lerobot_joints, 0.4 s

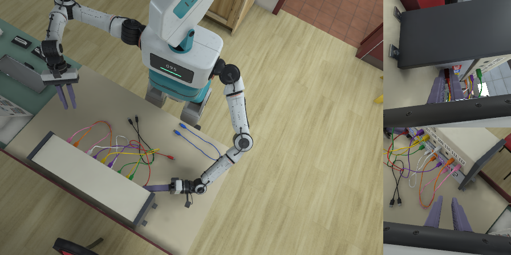R joints 110 88 -92 118 100 -75 -1, 444 -344 1029, 42 27 -87, 55 -84 0, 24. L joints 55 40 -87 62 17 47 137, 615 102 865, 45 -89 0, 0 0 100, 12. Torso joints 337. Base. Camera 759 218 2099, -39 -3 -92, -39 91 13
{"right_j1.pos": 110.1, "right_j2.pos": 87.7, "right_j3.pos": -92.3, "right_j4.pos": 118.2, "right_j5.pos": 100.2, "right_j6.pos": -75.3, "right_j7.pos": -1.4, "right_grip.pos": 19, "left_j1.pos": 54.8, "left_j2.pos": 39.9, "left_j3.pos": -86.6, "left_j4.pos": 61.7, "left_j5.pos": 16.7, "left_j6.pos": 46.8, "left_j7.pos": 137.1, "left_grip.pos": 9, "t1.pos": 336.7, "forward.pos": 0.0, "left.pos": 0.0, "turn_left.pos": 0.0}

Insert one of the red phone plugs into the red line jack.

{"right_j1.pos": 110.1, "right_j2.pos": 87.7, "right_j3.pos": -92.4, "right_j4.pos": 118.2, "right_j5.pos": 100.2, "right_j6.pos": -75.3, "right_j7.pos": -1.4, "right_grip.pos": 19, "left_j1.pos": 54.9, "left_j2.pos": 39.8, "left_j3.pos": -86.9, "left_j4.pos": 61.4, "left_j5.pos": 16.5, "left_j6.pos": 47.3, "left_j7.pos": 137.3, "left_grip.pos": 19, "t1.pos": 336.8, "forward.pos": -0.3, "left.pos": 0.1, "turn_left.pos": 0.0}
